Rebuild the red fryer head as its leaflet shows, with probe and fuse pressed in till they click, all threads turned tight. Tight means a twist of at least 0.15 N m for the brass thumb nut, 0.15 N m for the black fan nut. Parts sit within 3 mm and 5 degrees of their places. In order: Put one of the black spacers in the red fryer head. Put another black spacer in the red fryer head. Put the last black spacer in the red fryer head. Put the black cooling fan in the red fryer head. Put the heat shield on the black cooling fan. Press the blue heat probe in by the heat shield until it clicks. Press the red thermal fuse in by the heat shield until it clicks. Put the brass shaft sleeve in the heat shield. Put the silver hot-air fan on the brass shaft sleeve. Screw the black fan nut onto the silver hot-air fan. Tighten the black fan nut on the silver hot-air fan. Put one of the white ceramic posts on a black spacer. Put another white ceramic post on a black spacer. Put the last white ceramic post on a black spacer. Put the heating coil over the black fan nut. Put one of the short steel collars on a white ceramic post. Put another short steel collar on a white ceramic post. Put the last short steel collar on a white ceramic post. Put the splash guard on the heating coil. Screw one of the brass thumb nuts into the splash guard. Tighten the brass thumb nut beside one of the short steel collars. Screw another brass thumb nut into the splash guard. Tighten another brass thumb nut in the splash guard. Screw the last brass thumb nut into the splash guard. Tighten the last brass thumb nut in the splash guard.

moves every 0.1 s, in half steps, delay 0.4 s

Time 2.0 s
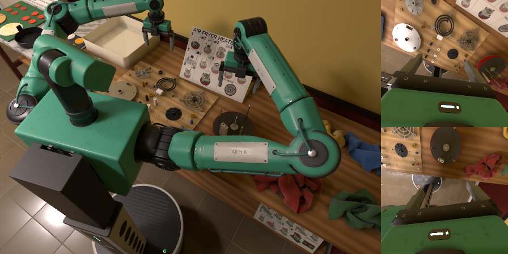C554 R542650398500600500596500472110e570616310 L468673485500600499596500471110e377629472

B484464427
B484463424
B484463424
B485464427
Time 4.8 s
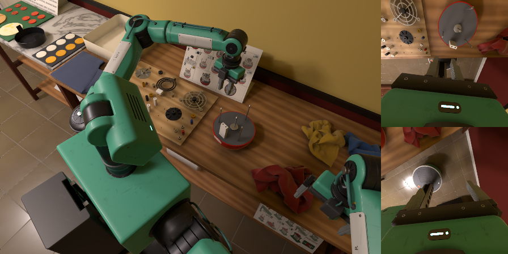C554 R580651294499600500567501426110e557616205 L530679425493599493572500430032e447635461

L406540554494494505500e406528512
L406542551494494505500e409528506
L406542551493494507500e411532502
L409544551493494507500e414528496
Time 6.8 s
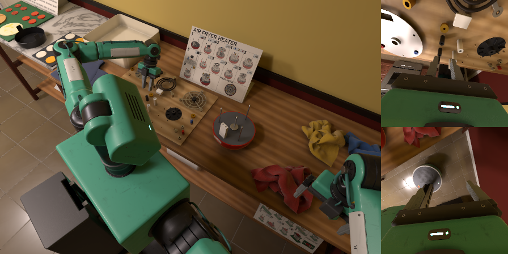C554 R579651294500600500567500426110e557616205 L441734478480591464586499450032e371662457

L499496499
L499500499
L502516496
L505532493
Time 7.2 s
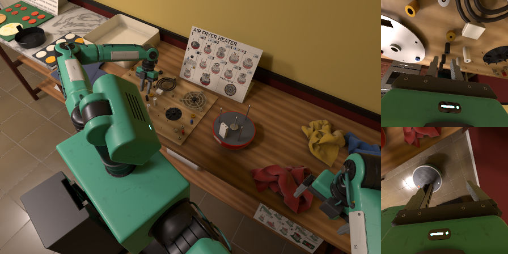C554 R579651294500600500567500426110e557615205 L439739478480590463587499451032e371663457

L505536493
L502534496
L500530497
L500524497
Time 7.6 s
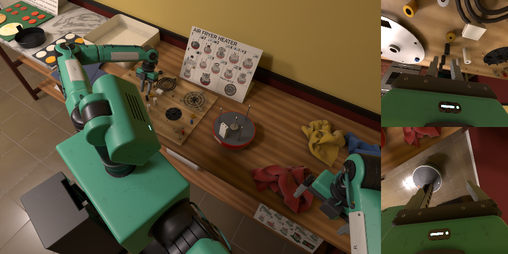C554 R579651294500600500567500426110e557616205 L440742478480591463587499451032e372664458

L500514497
hold
hold
L499498499500500500468
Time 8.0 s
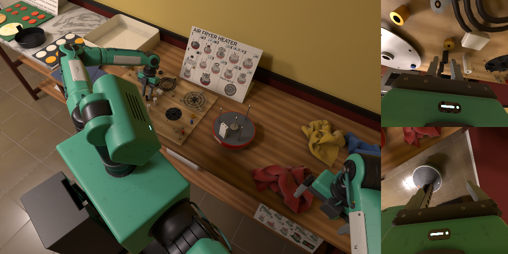C554 R579651294500600500567500426110e557616205 L440749478480591463587499451032e374665458

hold
L499498499
hold
hold
hold
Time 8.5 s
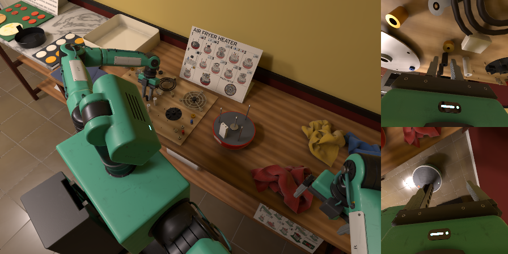C554 R579651294500600500567500426110e557616205 L440750478480591463587499451021e374665459

hold
hold
L500496497
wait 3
L500472497
L504446496
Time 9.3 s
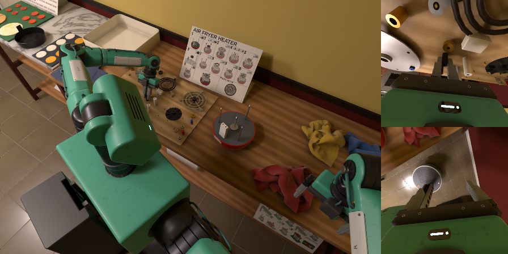C554 R579651294500600500567500426110e557616205 L440749477480591463587499451015e374665459

L523428490500496500500e499480501
L546424483500492500500
L571426474500490500500
L583434469500488500500
L590440466500488500500
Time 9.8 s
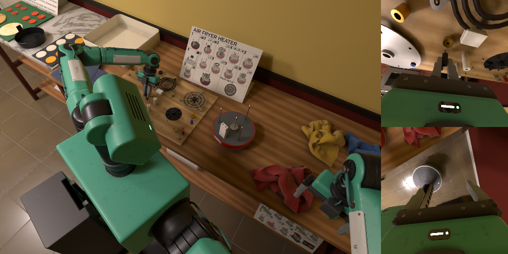C554 R579651294500600500567500426110e557616205 L441742477480591463587499451015e373663458

L593444466500490500500
Re501500501 L595448466500490500500e569484524
L595452466499488499500e570482521
L597454465499488499500e577484520
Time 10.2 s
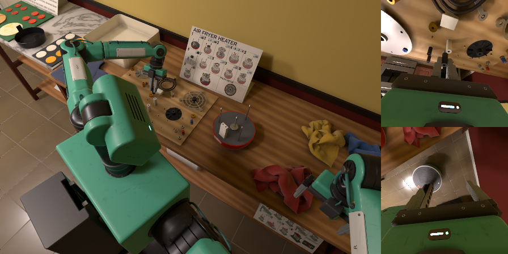C554 R579651294500600500567500426110e557615205 L456728472483591462591500458015e381661462

L597456465500488500500e583486518
L597458465500488500500e581482513
L598460463500490500500
L600460465500490497500
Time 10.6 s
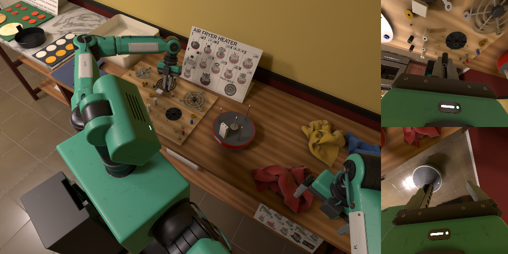C554 R579651294500600500567500426110e557616205 L476717465486591460594499465015e396658466

L600462465500488497500
L600466465500488500500
L600468465500490500500
L601470463500490500500e594484488
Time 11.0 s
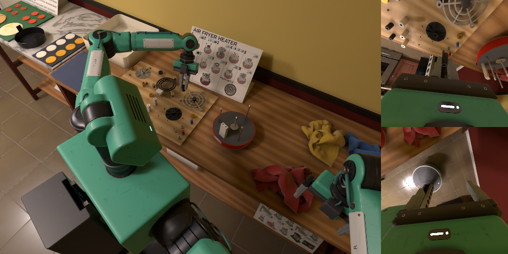C554 R579651294500600500567500426110e557616206 L498709457488590459596500472015e414654468

L601470463501488499500e594478483
L601472463501488499500
L600476462499488499500
L601478463499488499500
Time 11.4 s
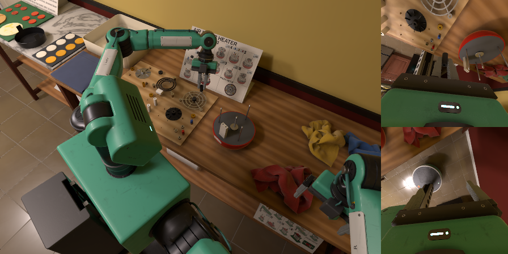C554 R579651294500600500567500426110e557616205 L519702450491590458598500480015e433651467

L603484465501488499500
L603490465501490499500e603492454
L600498465501490499500e596498449
L585512470501490499500e581508452
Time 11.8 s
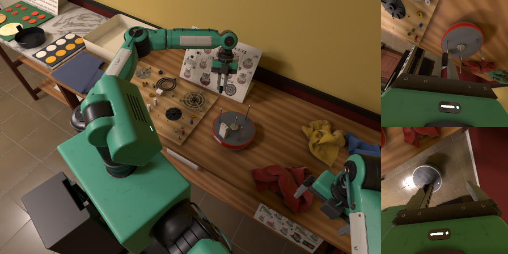C554 R580651294500600500567500426110e557616205 L541696442495590457599500489015e453649462

L564528475500492500500e568518459
L535536488499494499500
L513534497
L500522500
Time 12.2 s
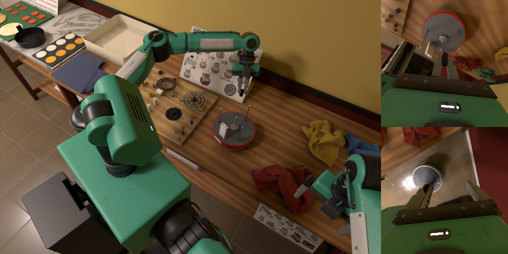C554 R580651294500600500567500426110e557616205 L563695434498590457600501496015e473649452

L497506500
hold
hold
hold
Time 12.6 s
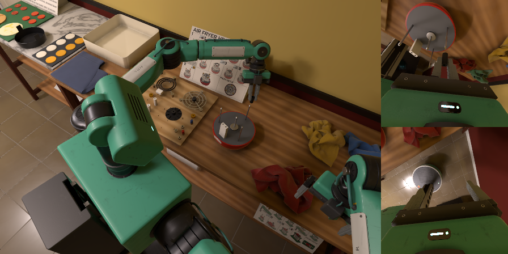C554 R580651294500600500567501426110e557616205 L571702432500590457600500500015e477652449

hold
L494498502
L493498501
L493498501
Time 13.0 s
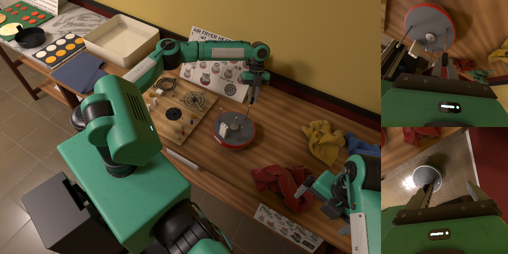C554 R580651294500600500567501426110e557616205 L571703432500590457600500500015e477652449

hold
L497498500
hold
L497502500
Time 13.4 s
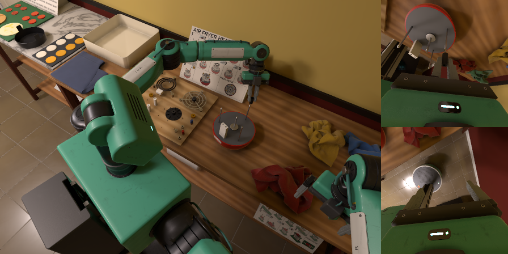C554 R580651294500600500567501426110e557616205 L570703432500590457600500500015e477652449

L496510498
L496516498
L496518498
L496514498
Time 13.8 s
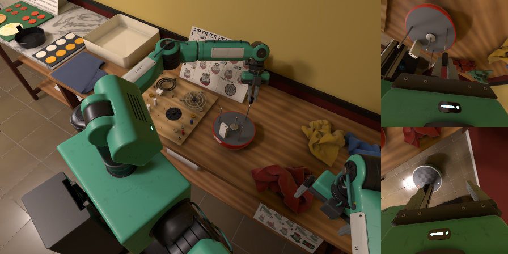C554 R580651294500600500567501426110e557616205 L570703432500590457600500500015e477653449

hold
L496500501503500500500
hold
hold
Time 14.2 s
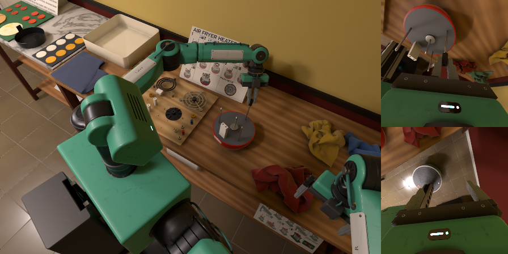C554 R580651294500600500567501426110e557616205 L570707432500590457600500500015e477655449

L497530500
L497562500e507532496
L497582500e507540496
R497498500 L497582500e510542494
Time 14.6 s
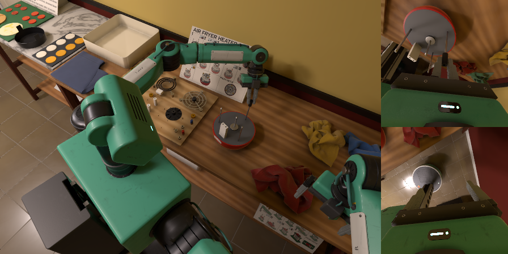C554 R580651294500600500567501426110e557616205 L570707432500591458600500500015e477654449

L496578498e507544493
L496570498e509540492
L496554501e506530492
L497532500
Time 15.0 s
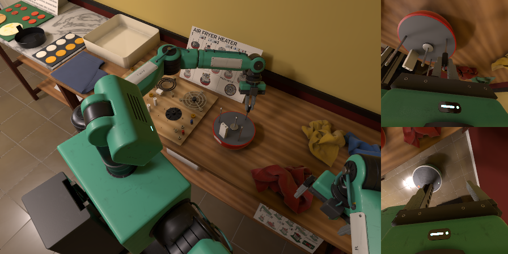C554 R580651294499600500567501426110e557616205 L570722432499591458600501500015e477662449

L497514500
hold
L497500500
hold
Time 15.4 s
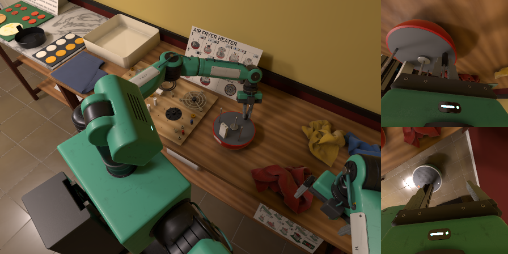C554 R580651294500600500567501426110e557616205 L570734432500591458600500500015e478668448

L497500500500500500513
hold
hold
hold
hold
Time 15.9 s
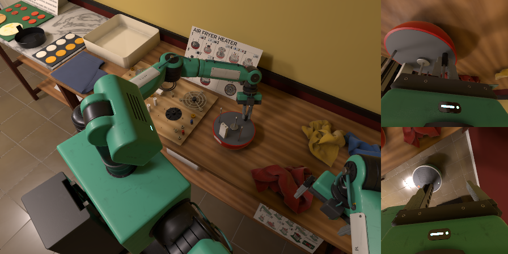C554 R580651294500600500567501426110e557616205 L570735432500591458600500500021e478668448

hold
L496460501
L497422500
L497394500
Re500496503 L496394498e499446501
L493402501e500448500
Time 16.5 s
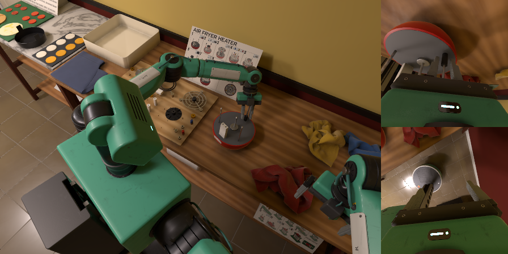C554 R580651294500600500567501426110e557616205 L570734432499591458600501500028e478667448

L486424502e494460502
L461450508499504499500
L434474516499508499500
L407490524499510501500
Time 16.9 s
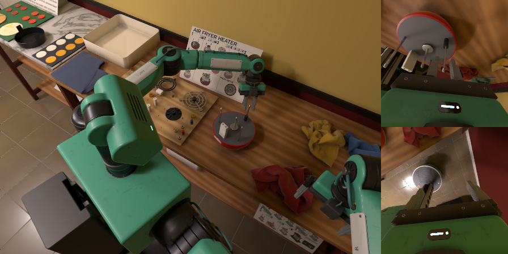C554 R580651294500600500567501426110e557616205 L570713432500591458600500500028e477656450

L389498526499510501500
L384504526500512500500e400498544
L384510526500512500504e404500537
L385512527500512500500e402504531
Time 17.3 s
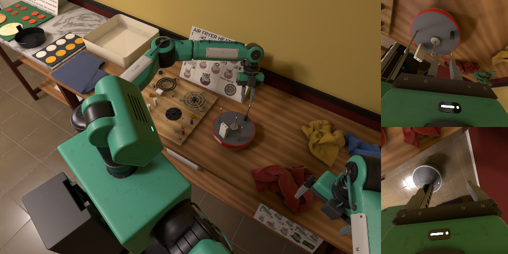C554 R580651294499600500567501426110e557616205 L561705434499591458600500496028e465653457

L385518527499512501500e402512525
L385518527499512501500e407510519
L385520527499512501500e407510513
L385518527500512500500
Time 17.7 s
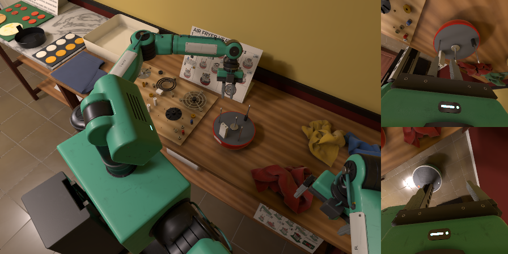C554 R579651294500600500567501426110e557616205 L537706440495591458599500488032e443653465

L385520527500514500500
L387524526500514500500
L388524525499512501500
L389524526500512503500e413506489
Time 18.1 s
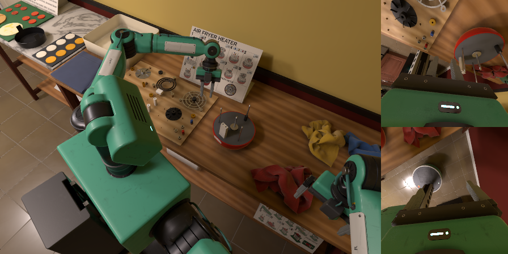C554 R580651294499600500567501426110e557616205 L513710446492591458598500480032e422655468

L389526526501512501500e414504485
L389528526500512500500
L388530525500512500500
L389530526500512500500
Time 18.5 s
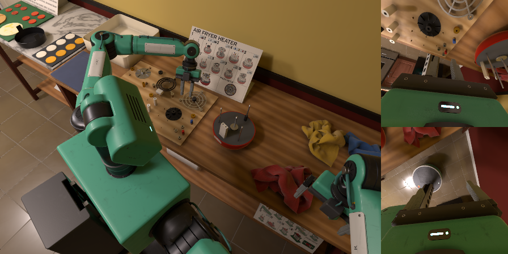C554 R579651294500600500567501426110e557616205 L490715452488590459596499471032e401657467

L389530526501512501500
L391534525500512503500
L394538522499512501500
L400542522500510500500
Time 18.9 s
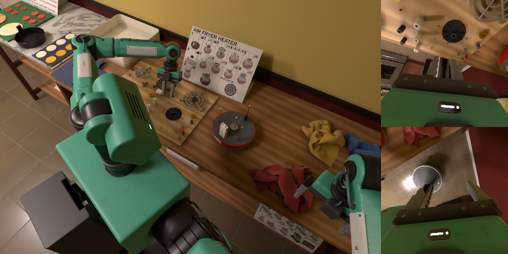C554 R579651294500600500567500426110e557615205 L467721458485591461593499463032e382660462

L407546521500510500500
L433548514501508501500
L461544508501506501500
L484526503
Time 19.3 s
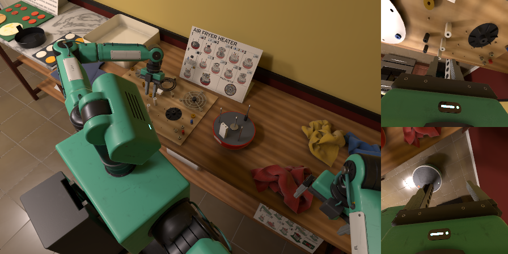C554 R579651294500600500567500426110e557615205 L444729463481590461589499455032e366661454

L496508501
hold
hold
hold
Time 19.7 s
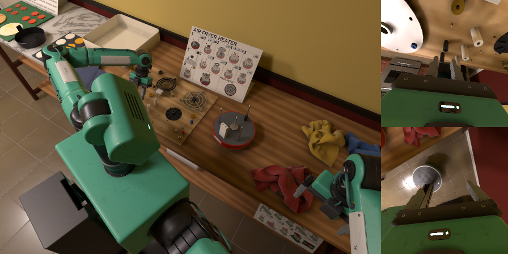C554 R579651294500600500567500426110e557615205 L432739466479590463587500450032e362662451

hold
L500498497
L503498497
hold
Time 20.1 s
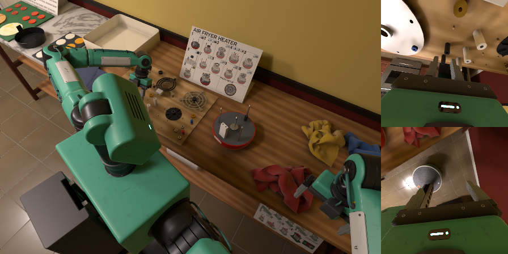C554 R579651294500600500567500426110e557615205 L432739466479590463587500450032e362662451

hold
hold
L500516497
L502532496
L503536497
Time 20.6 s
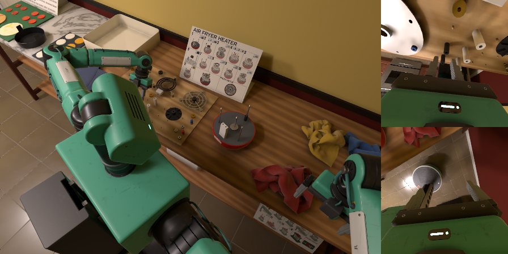C554 R579651294500600500567500426110e557615205 L432739466479590463587500450032e362662452

L501528499500500497500
L499526499
L497522497
L499514499
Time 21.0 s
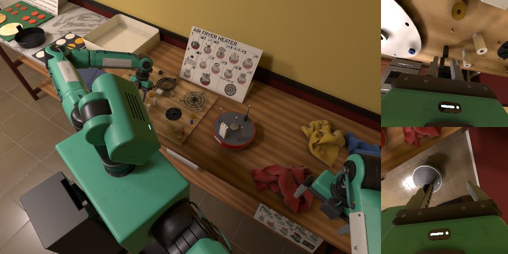C554 R579651294500600500567500426110e557615205 L433745466479590463587500450032e364663453

hold
hold
L500496497500500500468
hold
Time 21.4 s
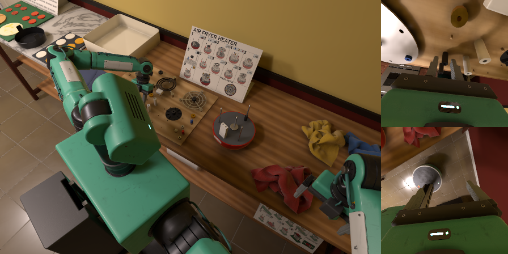C554 R579651294500600500567500426110e557615205 L433749466480591463587499450032e364664453

L499498499
hold
hold
hold
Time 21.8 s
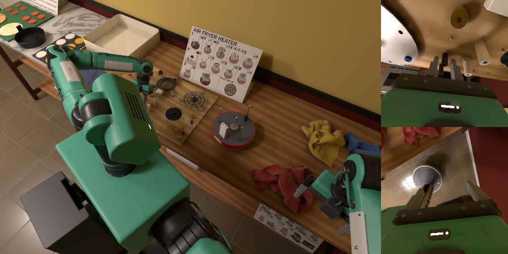C554 R579651294500600500567500426110e557615205 L433749466480591463587499450015e364664453

L500474497
L504448496
L522428491500494500500
L542422481500490500500
L564424475500488500500
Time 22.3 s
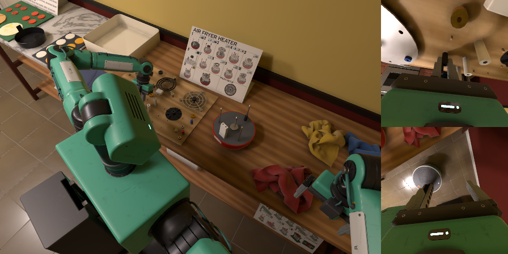C554 R579651294500600500567500426110e557615205 L433748466480591463587499450015e364663453

Re500498503 L578430471500488500500e541488525
L586438467499486501500
L588444467500486500500
L591450464499486499500
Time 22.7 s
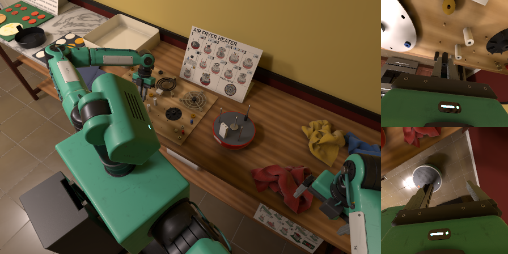C554 R579651294500600500567500426110e557615205 L441732463482591462590499456015e365662454

L593452463499486499500
Re500498503 L593454463500488500500e575482530
L594456464500488500500e581478527
L596458463500486500500
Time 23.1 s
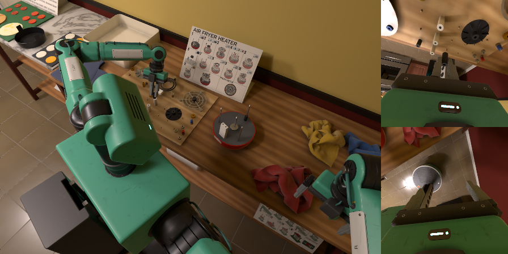C554 R579651294500600500567500426110e557615205 L460721456486591460594499465015e377660460

L596460463500486497500
L596462463500486497500
L596466463499486499500
L598468463499486499500e593478508
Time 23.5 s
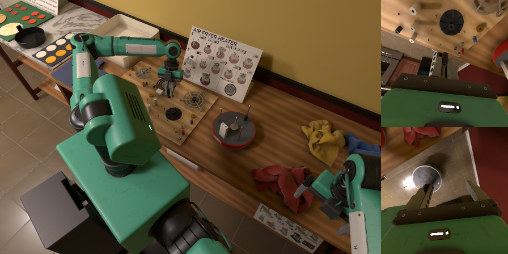C554 R579651294500600500567500426110e557615205 L480712449489590459597500474015e393656466

L598470463500488500500
L598470463501488499500
L597474462501486499500
L597480462500486497500
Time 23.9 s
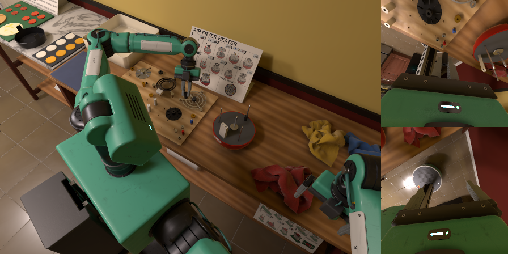C554 R579651294500600500567500426110e557616205 L501705441493590458599499484015e411653468

L596488463499486499500
L583498469500488500500e579494486
L564510475501492499500e563496487
L535522485500494497500
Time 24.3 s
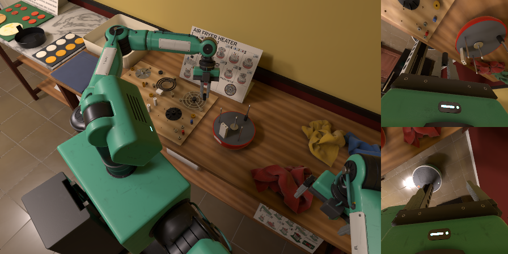C554 R580651294500600500567500426110e557616205 L522699433498591458600499493015e430650467

L512530495
L500520500
hold
hold
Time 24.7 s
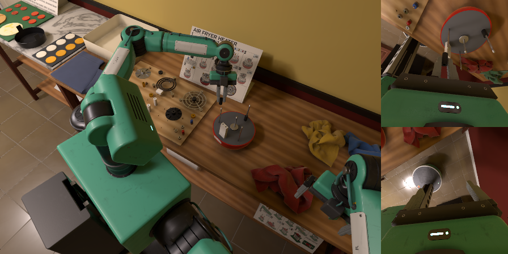C554 R580651294499600500567501426110e557616205 L536701427500591458600499500015e443650465

L497498500
hold
hold
L494498502
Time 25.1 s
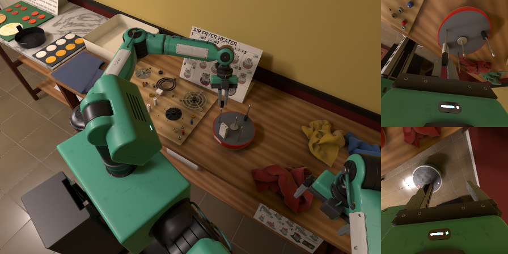C554 R580651294500600500567500426110e557616205 L537704427501590457600499500015e444651465

hold
hold
hold
L497504497501500501500
L497508497500500503500
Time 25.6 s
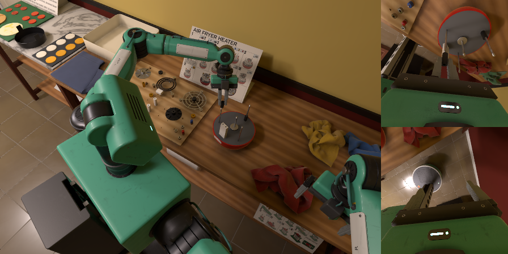C554 R580651294500600500567501426110e557616205 L536704428501590457600499500015e443651465

L497512497
L497512500
hold
hold
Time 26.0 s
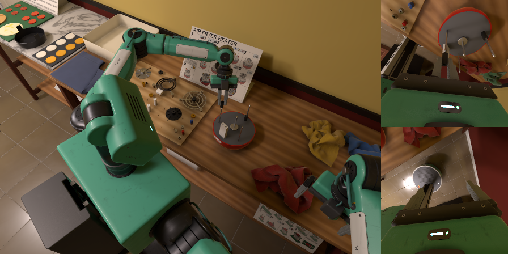C554 R580651294500600500567501426110e557616205 L536705427500591458600500500015e444651465

hold
hold
hold
L497530500
